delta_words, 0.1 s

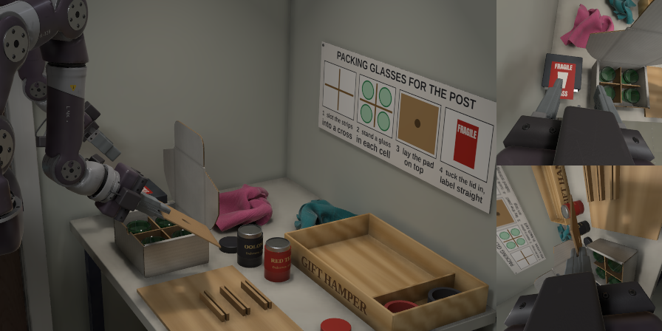R -165 650 1435, 71 57 41, -51 82 -26, 2. L -312 632 1732, 60 75 26, 41 -1 -91, 57. Base. Camera 838, 0 36 93, 100 -1 0

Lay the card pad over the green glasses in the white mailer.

R left 31 down 16 away 55 tipaway 7 ccw 7 tipright 4 close 2 L right 0 B500500500
